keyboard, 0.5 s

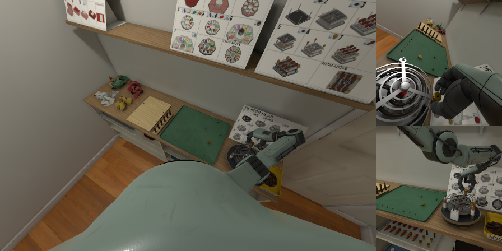R 454 798 392, 1 100 1, -66 0 75, 30, tips 19 32 148, 31 81 149, 8 81 149, -14 49 80. Base. Camera 1807, 0 83 56, 100 0 0

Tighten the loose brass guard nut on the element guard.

> q7 x1
